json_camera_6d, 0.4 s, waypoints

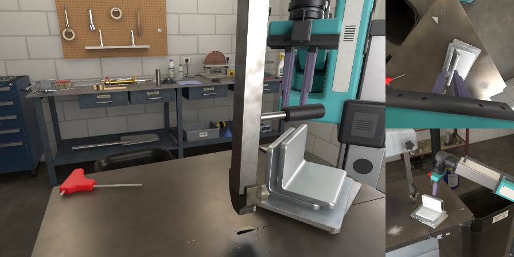R 206 -44 546, -9 99 14, 88 14 -46, 23. Camera 1311, -1 -95 -32
{"arm": {"position": [0.206, -0.044, 0.546], "rotation": [0.472, -0.081, 0.878, 0.877, 0.141, -0.458], "gripper": 0.023}}

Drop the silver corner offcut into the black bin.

{"arm": {"position": [0.206, -0.057, 0.611], "rotation": [0.199, -0.130, 0.971, 0.980, 0.052, -0.194], "gripper": 0.034}}
